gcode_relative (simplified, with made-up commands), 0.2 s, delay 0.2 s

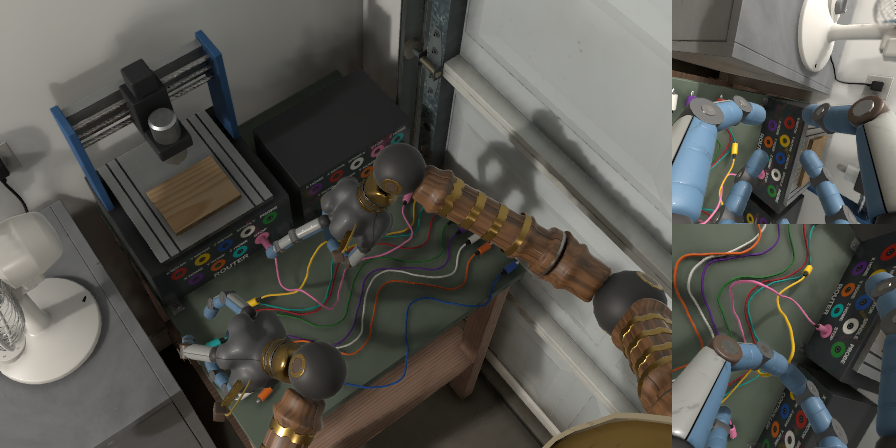R 774 -207 992, 29 31 -91, 94 -27 20, 0, tips 0 -8 165, 116 0 176, 0 7 165, -116 0 177. L 715 71 1040, 73 29 -62, 14 83 55, 62, tips 0 41 179, 41 0 179, 0 -41 179, -41 0 179. Base. Camera 156 168 2301, 42 -27 -87, -58 -82 -3

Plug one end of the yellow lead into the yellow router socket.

T1 G91 G1 X-1.2 Y-5.0 Z17.2 A4.0 B-2.8 C-2.9 S0.0
T2 G91 G1 X7.7 Y-17.2 Z-5.7 A-9.6 B4.9 C5.8 S62.1
